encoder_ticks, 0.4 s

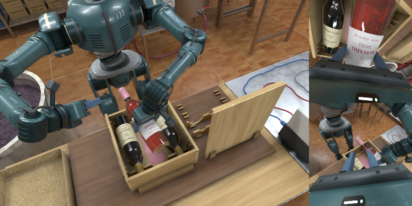R joints 101 40 -96 68 -25 103 -121, 456 -155 376, -56 64 -53, 50 77 39, 35. L joints 86 12 -83 68 101 -89 68, 503 -9 216, -19 -22 -95, 22 -96 18, 74. Torso joints 461. Base. Camera 950 -92 876, -61 18 -77, 39 92 -9
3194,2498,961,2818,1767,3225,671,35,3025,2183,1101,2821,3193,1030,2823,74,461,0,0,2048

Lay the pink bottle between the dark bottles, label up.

3124,2559,953,2845,1858,3154,739,35,3047,2155,1028,2846,3094,1042,2767,64,463,0,0,2048
